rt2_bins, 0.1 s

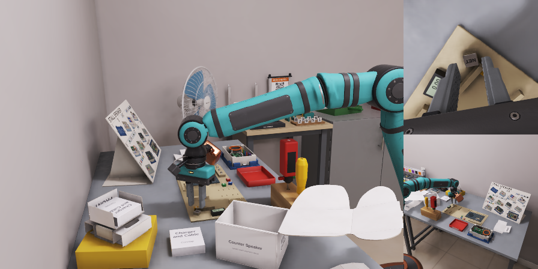R 779 -219 45, 0 0 -100, 71 -70 0, 28. Camera 998 720 515, -24 -94 -26, -96 26 -4

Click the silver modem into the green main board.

0 128 128 124 128 128 128 191
